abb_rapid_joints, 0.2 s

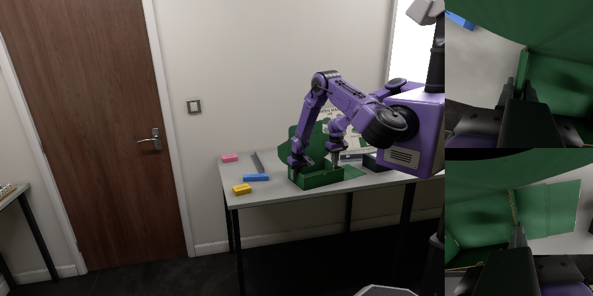R joints 96 24 61 98 -67 -74 107, 463 -64 74, 1 1 -100, -25 -97 -1, 0. L joints 120 -10 6 95 5 -17 0, 528 154 41, 17 -4 -98, -24 -97 0, 24. Torso joints 822. Base. Camera -370 1048 695, 83 -44 -35, -50 -86 -10
T_ROB_R: MoveAbsJ [95.9,24.0,61.1,97.9,-67.4,-73.7,106.8], vmax, fine, tool0;
T_ROB_R: g_MoveTo 0.0;
T_ROB_L: MoveAbsJ [120.2,-9.5,5.7,95.0,5.2,-16.9,0.5], vmax, fine, tool0;
T_ROB_L: g_MoveTo 23.7;
Set_torso [822.1];
Set_base [0.0,0.0,0.0];

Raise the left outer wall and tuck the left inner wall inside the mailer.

T_ROB_R: MoveAbsJ [94.3,23.3,60.3,96.5,-68.9,-72.8,106.4], vmax, fine, tool0;
T_ROB_L: MoveAbsJ [120.1,-7.6,6.4,101.2,-0.2,3.2,-5.8], vmax, fine, tool0;
T_ROB_L: g_MoveTo 14.7;
Set_torso [820.9];
Set_base [0.1,0.0,0.0];
